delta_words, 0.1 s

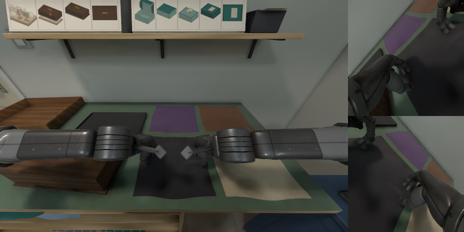R 99 397 273, 0 100 1, -19 -1 98, 29, tips 15 24 124, 24 72 126, 6 65 125, -10 40 66, -22 39 60. L -98 397 276, 0 100 1, -21 1 -98, 32, tips 15 -18 125, 24 -64 126, 6 -66 126, -10 -40 66, -22 -39 60. Base. Head 0 26. Camera 412, 0 58 81, 100 0 0

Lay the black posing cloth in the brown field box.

R right 1 down 3 near 2 tipnear 1 close 6t500503500i500499499m500495500r500500500l500500500 L down 3 near 1 tipaway 0 close 7t500498500i499506500m500506500r500500500l500500499 B500500500
